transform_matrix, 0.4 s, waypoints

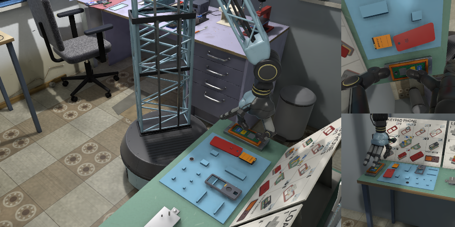R 690 143 66, -1 0 -100, -93 -37 1, 36, tips 0 -30 158, 30 122 159, 0 29 160, -30 123 159. Camera 1421 -355 798, -77 20 -61, 26 97 0
matrix: 0.367 -0.930 -0.012 0.690 -0.930 -0.368 0.003 0.143 -0.007 0.010 -1.000 0.066; gripper: 0.036; thumb: 0.000 -0.030 0.158; index: 0.030 0.122 0.159; middle: 0.000 0.029 0.160; ring: -0.030 0.123 0.159

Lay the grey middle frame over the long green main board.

matrix: -0.072 -0.997 -0.012 0.748 -0.997 0.072 0.000 0.084 0.001 0.012 -1.000 0.066; gripper: 0.050; thumb: 0.000 -0.038 0.160; index: 0.030 0.126 0.155; middle: 0.000 0.036 0.162; ring: -0.030 0.126 0.156
